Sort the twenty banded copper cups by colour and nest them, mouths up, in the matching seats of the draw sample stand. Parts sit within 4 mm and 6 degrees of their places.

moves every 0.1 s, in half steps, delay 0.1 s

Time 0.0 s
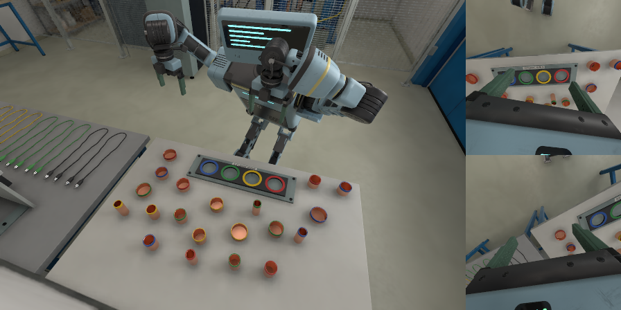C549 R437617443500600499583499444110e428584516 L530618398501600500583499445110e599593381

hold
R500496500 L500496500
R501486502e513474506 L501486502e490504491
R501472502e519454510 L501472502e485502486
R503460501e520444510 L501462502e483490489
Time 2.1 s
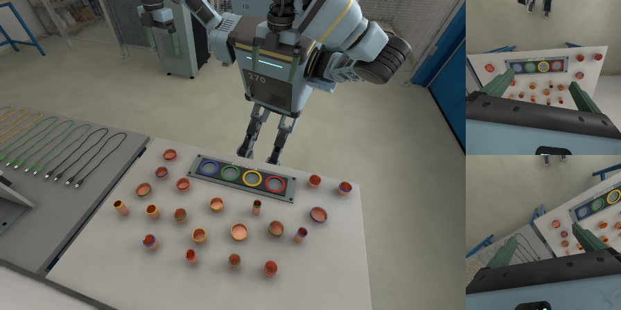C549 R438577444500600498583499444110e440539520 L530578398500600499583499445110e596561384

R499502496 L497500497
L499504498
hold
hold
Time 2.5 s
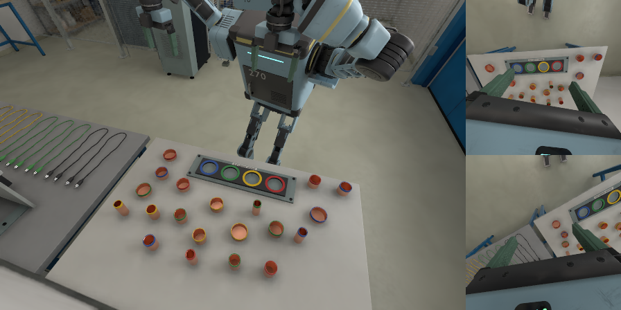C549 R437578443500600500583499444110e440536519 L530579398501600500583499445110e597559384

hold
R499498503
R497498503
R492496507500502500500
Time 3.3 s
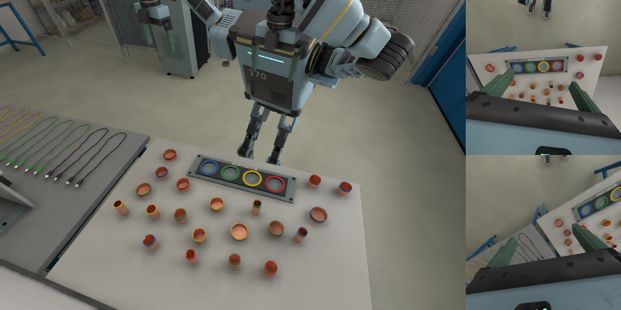C549 R434576447499600499581500441110e440536522 L530578398501600500583500445110e597558384

R470490541497510503500e502498542
R466492548496510501500e499502549
R464494553496510501500e500502553
R461494558496512501500e499504558
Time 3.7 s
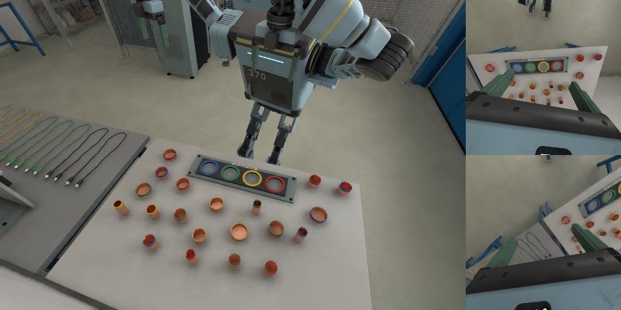C549 R427575456497600496577500436110e440536531 L530578398501600500583500445110e597559384

R463498562496512501500e498510560
R462502567496512499500e500514564
R465508570495512498500e501518568
R469514573494512496500e499524568
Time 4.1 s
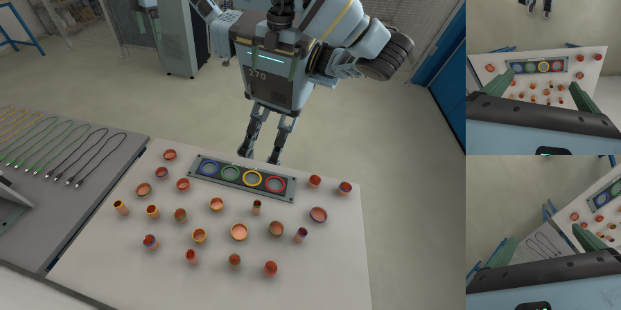C549 R419575470497600493570497429110e440538544 L530578398501600500583500445110e597558384

R471520572495512493500e499530568
R474526571495510491500e498536566
R481534566493506492500e496542565
R486542560493504492500e494548561
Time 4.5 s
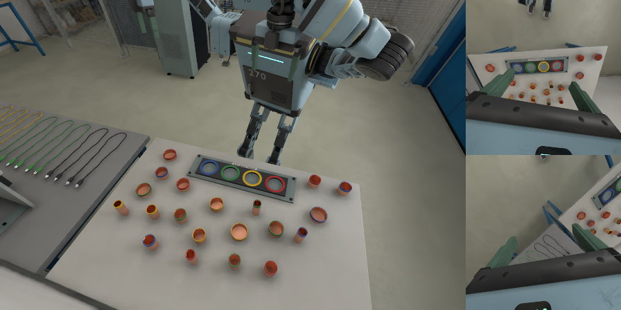C549 R414580486502599488564490424110e440544559 L530578398501600500583500445110e597558384

R490548555494502489500e492554556
R495552546494498489500e490558548
R498556537494494489500e490560544
R500562530494492489500
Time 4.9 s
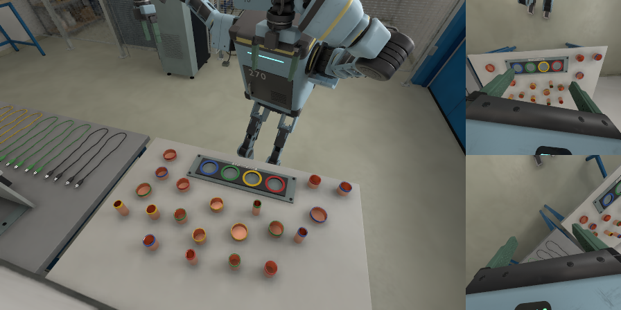C549 R412591497509598482563480425110e438556572 L530578398501600500583500445110e597558384

R504566522495488491500
R507566514495482493500e484566521
R510566505496478495500e481566511
R513566495496474495500e477564502
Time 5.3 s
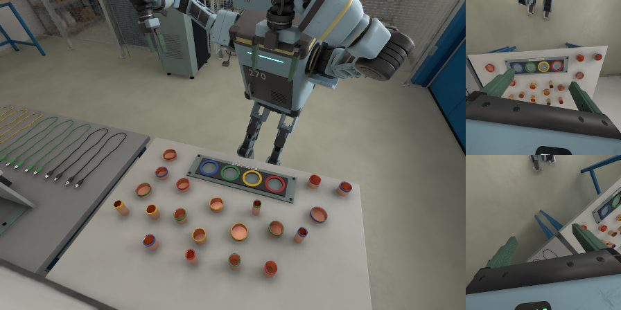C549 R413605501517596479570473434110e435571579 L530578398501600500583500445110e597558384

R515564488497472497500e476560494
R519562482498468501500e476556487
R524556477499466503500e474556480
R525550470497466503500e474550475
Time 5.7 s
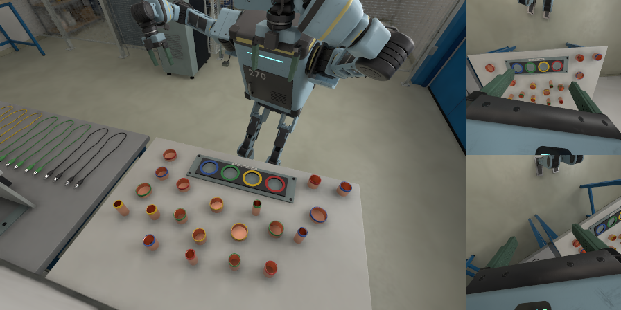C549 R417619497523596481583471452110e431584578 L530578398501600500583499445110e597558384

R526544465497464503500e475540471
R528540466499464504500e475532465
R530534464498464507500e476528462
R528528465499464509500e478526461
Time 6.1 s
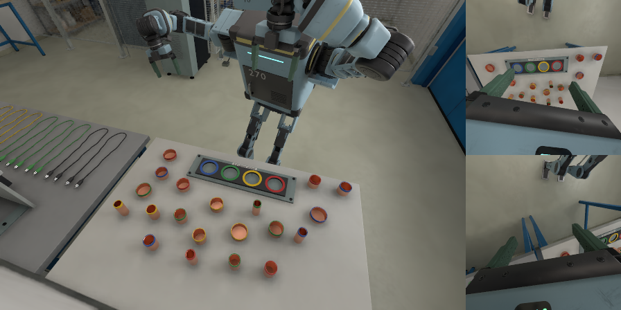C549 R422628490524596486593474476110e425593572 L530578398501600500583499445110e597558384

R528524466500464511500e477520459
R526520467500464511500e479514459
R525518470500466511500e481506460
R522514473500468513500e483496464
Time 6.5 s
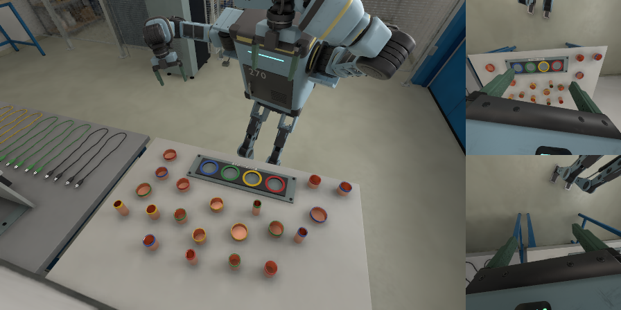C549 R428634483519598492598481503110e420598563 L530578398501600500583499445110e597558384

R519508476500470513500e486492467
R518506479502472512500e487492469
R517506481501474510500e490492472
R514506485501476510500e492492471
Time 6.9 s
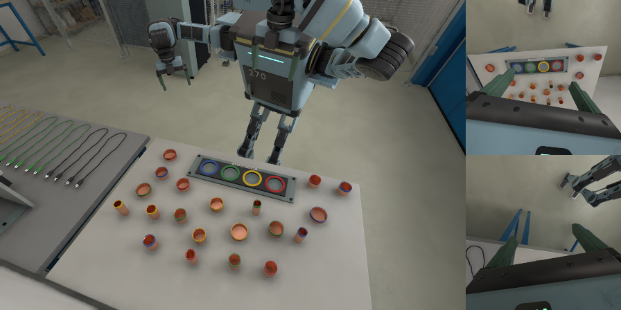C549 R432635478511599497597490524110e417597555 L530578398501600500583499445110e597558384

R510504488501480510500e493494475
R509502488501484510500e494494477
R507500491501486508500e496490482
R506502494502488506500e497488486
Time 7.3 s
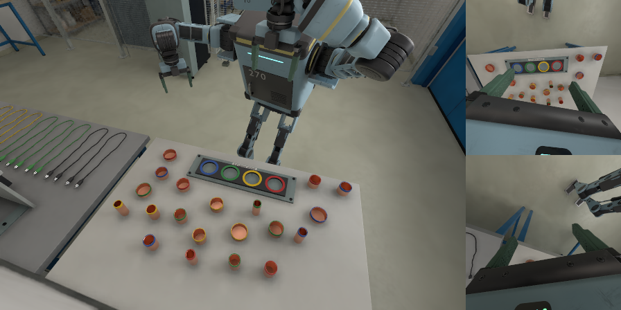C549 R434636475503600499593497538110e415595550 L530578398501600500583499445110e596559384

R504502494501490504500
R502500495501494504500
R502502499501496502500
hold
